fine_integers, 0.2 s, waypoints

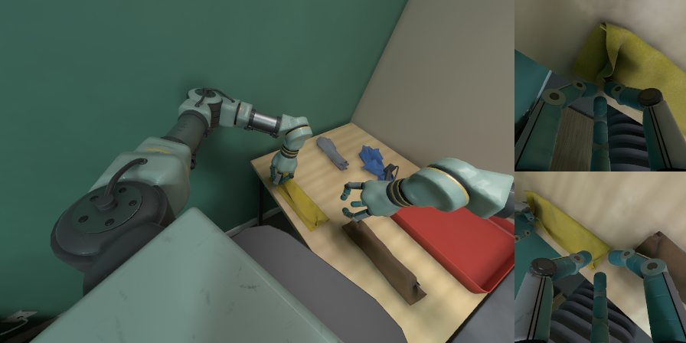R 460 -1 125, 12 39 -91, -29 -87 -41, 26, tips 0 -21 147, 18 10 147, -18 10 147. L 452 250 28, -19 8 -98, 68 -71 -19, 10, tips 0 14 146, 11 -6 146, -11 -6 146. Base. Camera 86 50 591, 49 41 -77, 64 -77 0
46024,-101,12502,-26905,4297,-809,2558,0,-2087,14665,1777,1010,14705,-1836,1033,14707,45176,25048,2832,-27678,-11295,2236,1018,0,1388,14629,1104,-630,14566,-1100,-631,14577,0,0,0

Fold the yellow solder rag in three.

45997,-155,12476,-26895,4236,-853,2633,0,-2073,14662,1772,997,14709,-1837,1024,14683,45070,25056,2083,-27687,-11282,2225,1405,0,1506,14649,1314,-783,14679,-1288,-762,14692,1,2,1
